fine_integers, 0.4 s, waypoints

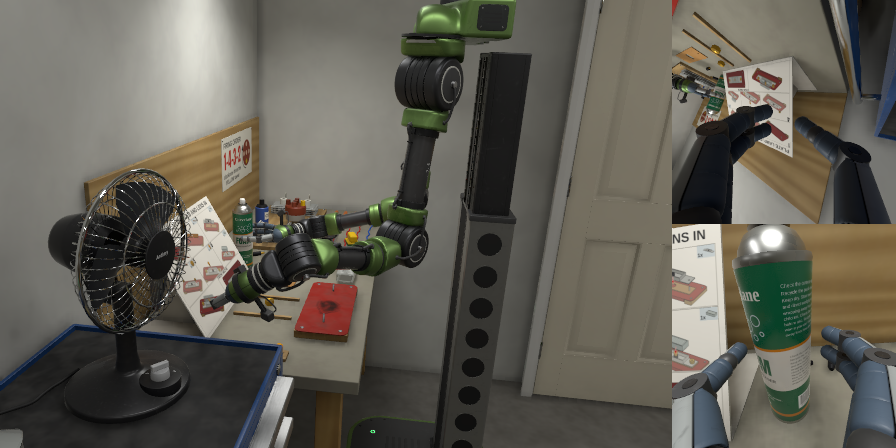R 613 -160 123, 100 6 -7, 5 -100 -1, 82, tips 0 -50 146, 12 49 147, -12 49 147. L 483 455 190, 56 -62 -55, 62 75 -23, 24, tips 0 21 146, 12 -21 147, -12 -21 146. Base. Camera 139 1495 700, 10 -95 -30, -99 -12 4
61283,-15989,12277,-22661,-569,-21152,8191,0,-5033,14567,1151,4869,14656,-1151,4868,14656,48255,45513,18950,6209,21316,-6361,2447,0,2072,14561,1151,-2074,14662,-1152,-2097,14627,0,0,0

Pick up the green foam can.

67928,-15609,11853,-22784,-579,-21205,7650,0,-4886,14561,1152,4792,14659,-1151,4791,14659,48369,45507,18906,6211,21321,-6362,899,0,924,14137,1152,-1135,14426,-1151,-1298,14392,10,10,0
